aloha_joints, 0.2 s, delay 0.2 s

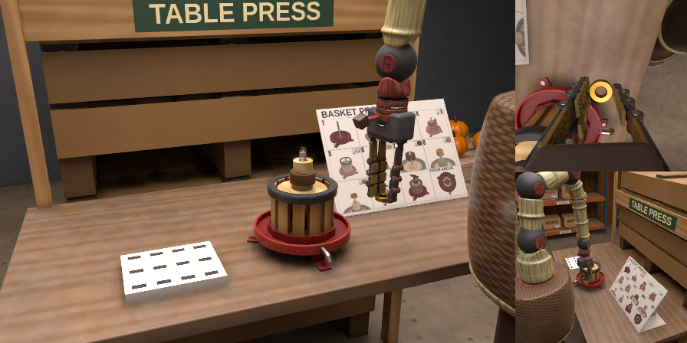R joints -30 9 61 103 -1 6 111, 341 181 146, 1 1 -100, -99 -17 -1, 35. Torso joints 421. Base. Camera -473 778 526, 89 -33 -32, -35 -94 -2
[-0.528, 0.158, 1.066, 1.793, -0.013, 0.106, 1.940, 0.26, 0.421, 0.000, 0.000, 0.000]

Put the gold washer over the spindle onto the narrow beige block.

[-0.548, 0.142, 0.926, 1.729, -0.009, 0.335, 1.862, 0.19, 0.421, 0.000, 0.000, 0.000]
